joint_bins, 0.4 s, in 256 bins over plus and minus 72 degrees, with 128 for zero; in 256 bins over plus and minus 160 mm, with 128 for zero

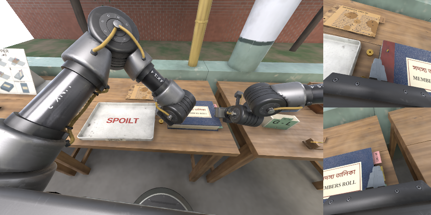R joints 110 40 -122 131 -61 -47 -8, 559 -265 62, 73 1 -68, 4 -100 2, 0. L joints 115 -13 -123 113 -76 -28 41, 546 20 61, 73 7 -68, 7 -100 -2, 0. Torso joints 624. Base. Head 6 46. Camera 130 8 501, 69 7 -72, 10 -99 0

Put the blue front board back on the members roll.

128 128 128 128 128 128 128 0 128 128 128 128 128 128 128 1 128 128 128 128 128 128
